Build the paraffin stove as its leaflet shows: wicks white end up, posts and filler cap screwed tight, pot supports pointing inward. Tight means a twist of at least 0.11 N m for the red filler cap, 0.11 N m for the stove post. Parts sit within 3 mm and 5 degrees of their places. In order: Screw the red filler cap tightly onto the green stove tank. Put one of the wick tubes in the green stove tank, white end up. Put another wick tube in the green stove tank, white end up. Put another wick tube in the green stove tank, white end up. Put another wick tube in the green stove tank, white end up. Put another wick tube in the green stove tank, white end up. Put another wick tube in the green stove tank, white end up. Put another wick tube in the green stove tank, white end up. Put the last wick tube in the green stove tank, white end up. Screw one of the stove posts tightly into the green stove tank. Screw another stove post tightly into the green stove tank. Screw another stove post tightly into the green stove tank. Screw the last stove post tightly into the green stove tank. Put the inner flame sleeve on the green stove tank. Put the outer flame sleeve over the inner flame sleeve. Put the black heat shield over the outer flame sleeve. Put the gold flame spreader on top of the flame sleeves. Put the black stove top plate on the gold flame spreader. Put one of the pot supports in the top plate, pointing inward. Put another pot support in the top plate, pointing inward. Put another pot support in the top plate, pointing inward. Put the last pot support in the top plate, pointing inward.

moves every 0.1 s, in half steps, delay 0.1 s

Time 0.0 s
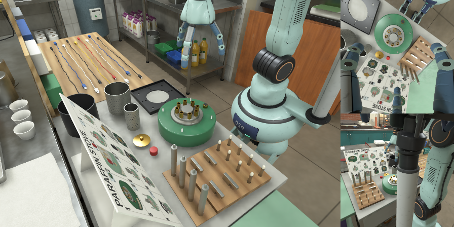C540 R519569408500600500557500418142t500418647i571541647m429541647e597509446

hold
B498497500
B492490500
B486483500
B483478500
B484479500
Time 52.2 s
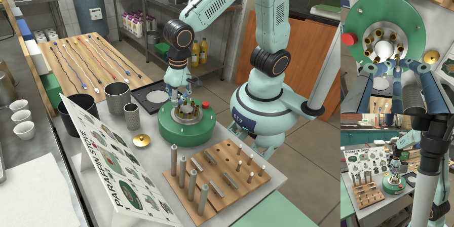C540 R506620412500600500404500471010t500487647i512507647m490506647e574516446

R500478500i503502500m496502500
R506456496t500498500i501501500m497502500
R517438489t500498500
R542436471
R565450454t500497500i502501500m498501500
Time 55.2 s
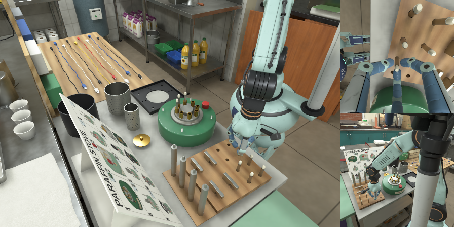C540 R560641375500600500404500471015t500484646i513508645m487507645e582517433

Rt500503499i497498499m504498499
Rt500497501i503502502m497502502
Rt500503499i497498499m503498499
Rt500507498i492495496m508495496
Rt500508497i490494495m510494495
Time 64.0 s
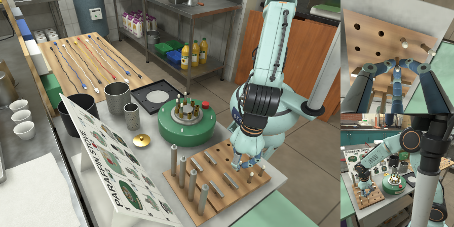C540 R556640358500600500529500404008t500488647i511506647m490506647e578523422

Rt500506496i492496495m507495495
Rt500509494i487493491m513492491
Rt500511494i487492491m514492491
hold
hold
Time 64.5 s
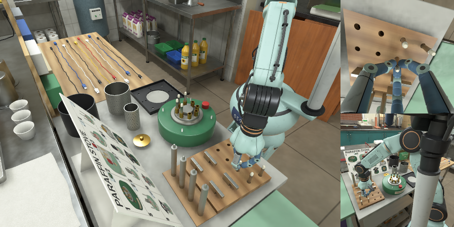C540 R556640358500600500529500404005t500490646i509506646m491505646e578523422

R500494500m513493492
R500486500
R500476500
R498464502
R491450511
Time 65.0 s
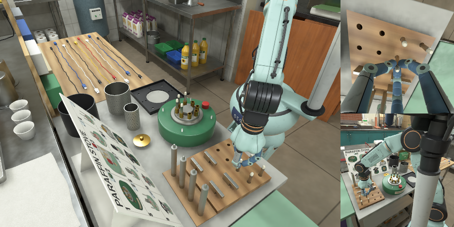C540 R556637358500600500529500404005t500490646i509505646m491505646e579522423

R478442525
R459440549
R439440574
R428448587
R426458589
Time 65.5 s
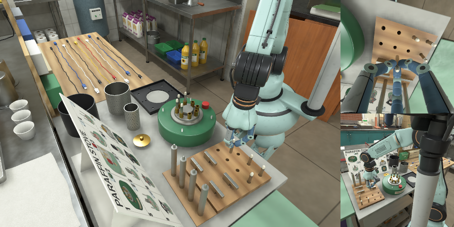C540 R546621370500600499529499404005t500490646i509505646m491505646e581515439

R424466591
R423470593
R426474589
R432480582
R445492564
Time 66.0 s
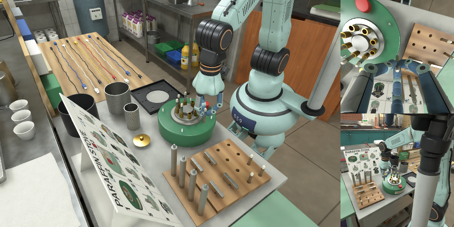C540 R528613392501600499529499404005t500490646i509505646m491505646e583513447

R459500547
R474508528
R487512515
hold
Rm514494492
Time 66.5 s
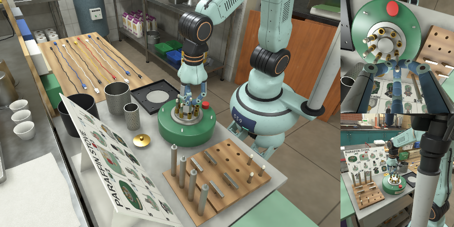C540 R518613404500600500529500404005t500490646i509505646m491505646e582513449

hold
hold
R500502500
R500506500
R500508500
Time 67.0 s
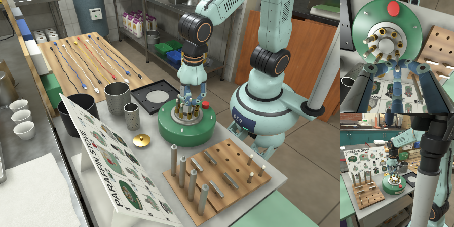C540 R518613404500600500529500404005t500490646i509505646m492505646e582513448

R500508500
R500510500
R500510500
R500510500
R500510500
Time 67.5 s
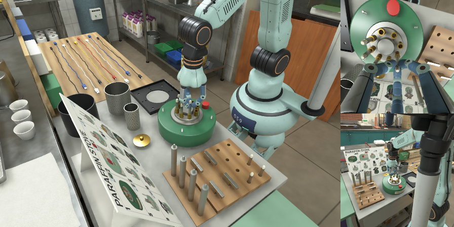C540 R518616404500600500529500404005t500490646i509505646m492505646e581513448

R500510500
R500510500
R500510500
R500510500
R500510500
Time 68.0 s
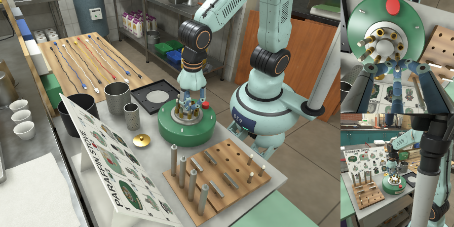C540 R518619404500600500529500404005t500490646i509505646m492505646e580514447

R500512500
R500508500
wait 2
Rt500508496i491494495m510495494
R500500500t500503499i497498498m504498498
Rt500499500i501501500m499501500
R500496500t500497500i502501500m497502500
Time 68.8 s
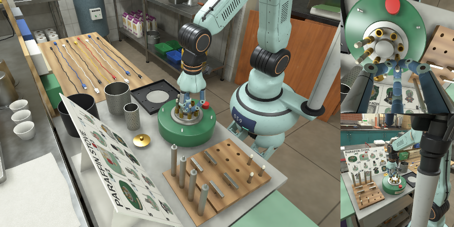C540 R518620404500600500529500404006t500490646i510506646m491506646e579514447

R500490500t500495500i504502500m496502500
R502478498
R506456494t500497500i502501500m497501500
R513438489m498501500
R536438472500498500500t500499500
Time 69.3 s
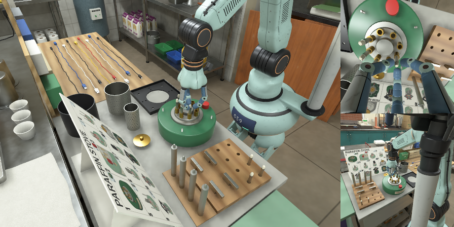C540 R519613403500600500529500404016t500484647i514508646m487508646e583513449

R559452452500496500500t500497500i502502500m497502500
R581478433500496500500
R591508424500496498500i502501500m498501500
R593530424500494498500
R593542424498494498500
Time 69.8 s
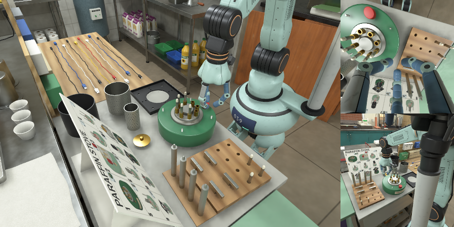C540 R535606390499600501531501405021t500481647i516509646m484510646e588511451

R591550428498494498500
R587554430498494498500
R581560433
R570562445498496500500
R551558459
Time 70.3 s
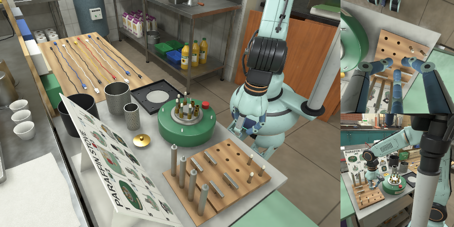C540 R559619370499600500536501407022t500481647i516509646m484510646e585514441

R532550474
R515536487
R506524496
R502512500
hold
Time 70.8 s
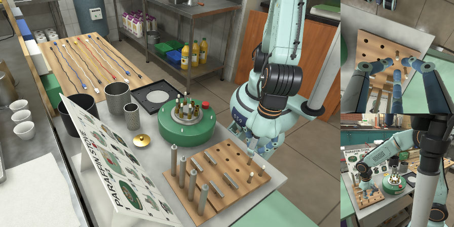C540 R567630364499600500537500407022t500481647i516509646m484510646e584517432

hold
R500514500
R500528500
R500536500
R500534500t500501500
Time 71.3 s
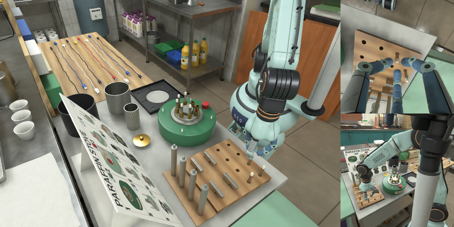C540 R567635364500600500537500407022t500481647i516509646m484510646e583518429

R500528500t500504498i496498498m504497498
R500522500t500502500i498499500m502499500
Rt500503499i496498498m504498498
Rt500506497i492495496m508496496
R500500500t500501500i499499500m501499500
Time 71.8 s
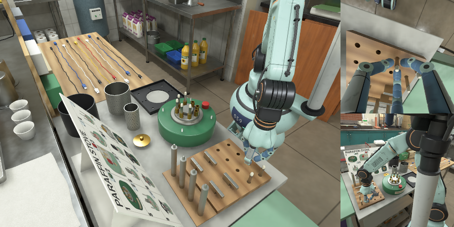C540 R567641364500600500537500407016t500484646i514508646m486508646e582520427

Rt500502499i497498499m503498499
Rt500498502i502502502m498501502
Rt500503499i496498498m504498498
Rt500507497i491495495m509495495
Rt500509496i490494494m510494494
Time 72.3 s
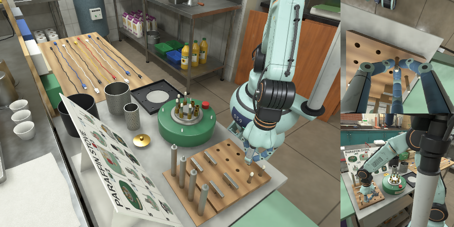C540 R567641364500600500537500407009t500486645i510506645m489506645e582520427

Rt500507497i492495496m508495496
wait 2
R500494500
R500486500
R500476500
R498464502
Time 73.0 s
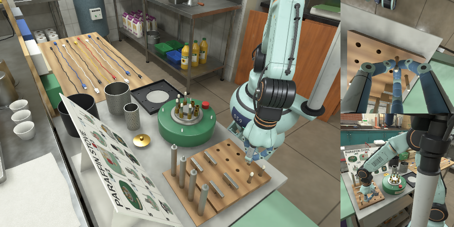C540 R567638364500600500537500407005t500488645i508505644m491505644e583519428

R489452511500496498500
R476442524500490498500
R455438547500478500500
R435442568502466500500
R422450581502458500500
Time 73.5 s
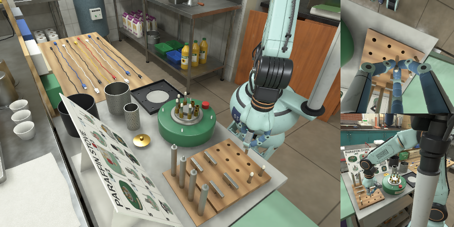C540 R560624371500600499548499412005t500488645i508505644m491505644e585514442

R418458585500454500500
R416464586500452500500
R416470588502452502500
R418476585502458502500
R427482577502468502500
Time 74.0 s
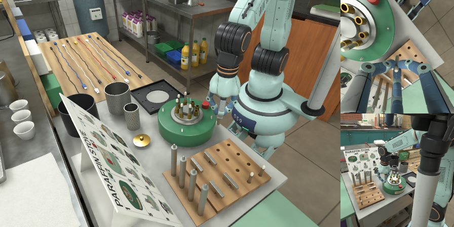C540 R540614392501600499578499437005t500488645i508505644m491505644e589511452

R438490562502478502500
R457500545502488502500
R474508526502494502500
R485512515
R494510506502500500500
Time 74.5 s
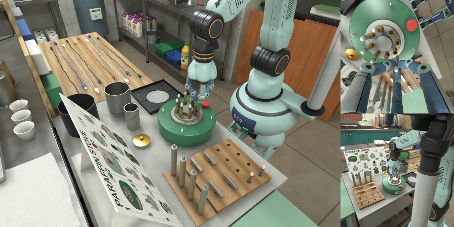C540 R526613407500600499588499452005t500488645i508505644m491505644e589511453

hold
hold
hold
hold
R498504502
R496506502
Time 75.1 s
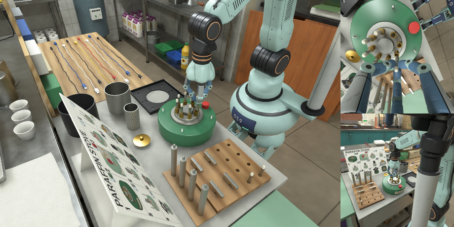C540 R525614408500600500588500452005t500488645i508505644m491505644e588511452

R498508502
R500510500
R500510500
R500510500
R500510500
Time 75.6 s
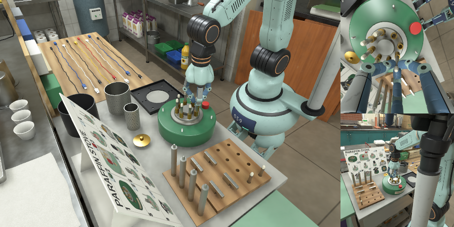C540 R524616408500600500588500452005t500488645i508505644m491505644e587512452

R500510500
R500510500
R500510500
R500510500
R500510500
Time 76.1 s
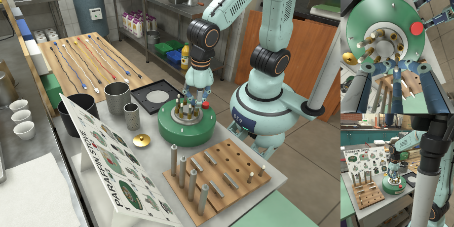C540 R524619408500600500588500452005t500488645i508505644m491505644e585512451

R500510500
R500508500
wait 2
Rt500504498i496497498m504498498
R500500500t500501500i499500500m501500500
Rt500498500i502501500m498501500
R500498500t500497500i502501500m498501500
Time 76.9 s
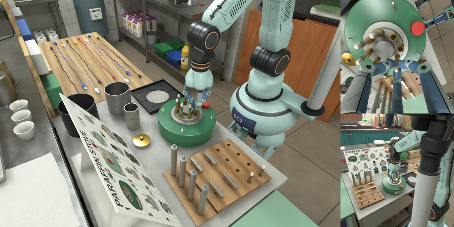C540 R524620408500600500588500452007t500487645i509505644m491506644e585512450

R500490500
R502478500
R506454494t500498501i503502501m497501501
R515432481t500498501i504502502m496502502
R539434455t500497501i504502502m496502502
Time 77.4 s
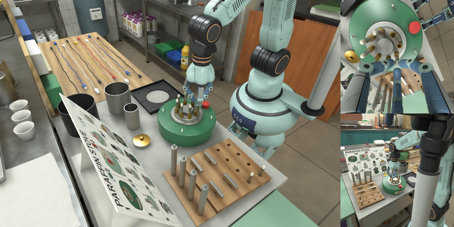C540 R525613407500600500588500452013t500484646i512507645m488507645e587511452

R563454428i503502501m497502501
R578484411i502501501
R587510402
R589530400i501501500
R587540404
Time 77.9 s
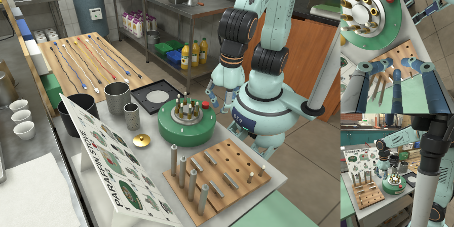C540 R547608383499600500588501452021t500481646i516509647m484509646e589511451

R587548404
R583552405
R578558411
R574562419
R556560438498500500500
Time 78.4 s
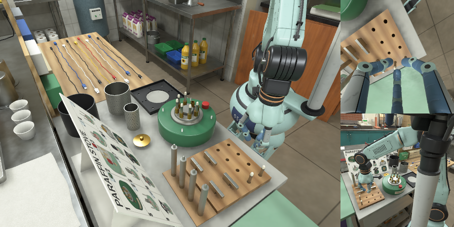C540 R566620361500600501588501452021t500481646i516510646m484509646e585515437

R535554460
R517540479
R507526492
R502514498
hold
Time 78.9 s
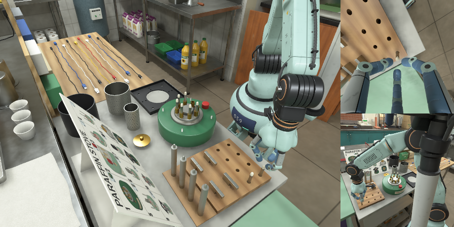C540 R573631353500600500588500452021t500481646i516510646m484509646e585520425

hold
hold
R502514500
R502528500
R500532500
R500532502
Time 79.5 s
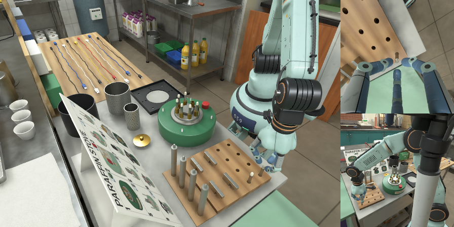C540 R574635353500600500588500452021t500481646i516510646m484509646e584521422

R500528502t500503499i496497499m504498499
R500520500t500502500i498499500m501499500
R500512500t500503499i496497498m504498498
Rt500499501i501500501m499501501
Rt500503499i496498498m504498498
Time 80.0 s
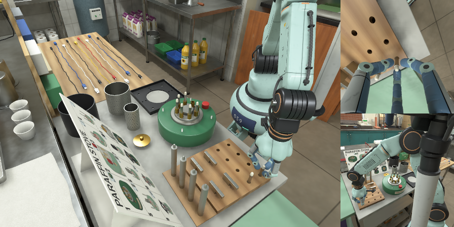C540 R574640353500600500588500452015t500484646i513508645m487507645e584523420

Rt500503501i498499502m501499502
Rt500504501i497499501m502499501
Rt500503501i498499501m502499501
Rt500505500i496497500m504498500
Rt500506500i496497500m504498500
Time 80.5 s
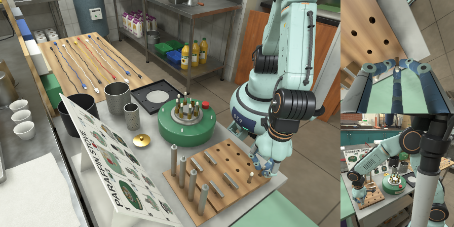C540 R574640353500600500588500452010t500488647i511506647m489507646e584523420

Rt500502499i498498499m502499499
Rt500505496i492496495m507495495
Rt500509494i487493491m512492492
Rt500511494i486492491m513492492
Ri487493492
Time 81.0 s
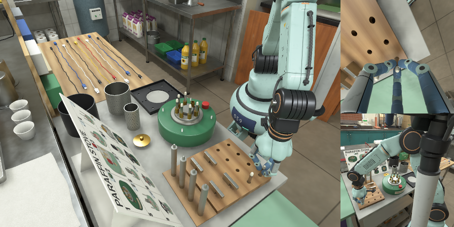C540 R574640353500600500588500452005t500490646i509505646m490505646e584523420

Rm513493492
Rt500510495
hold
hold
R500494500
R500486500
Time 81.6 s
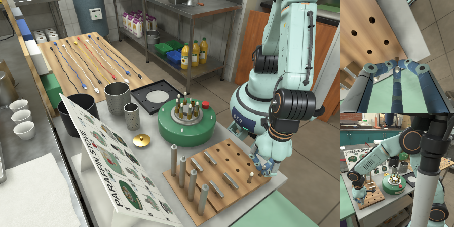C540 R574640353500600500588500452005t500490646i508505646m490505646e584523420

R500476500
R498466502
R489450513500496500500
R476438532500492498500
R456436559500486498500
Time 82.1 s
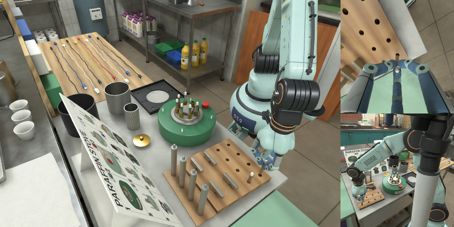C540 R572631355500600500589500454005t500490646i508505646m490505646e585518428

R438440582502478500500
R427448595502470500500
R423454599500468500500
R423460599502466500500
R423464603502464502500
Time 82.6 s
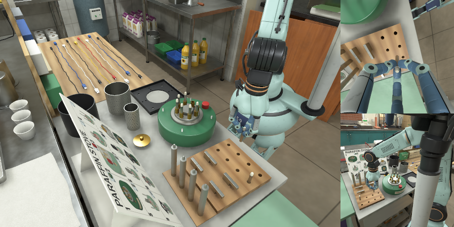C540 R556617376501600499596499473005t500490646i508505646m490505646e587513446

R423470603502466502500
R421474605502468502500
R423482599502472500500
R430492591502476500500
R445506572502484502500
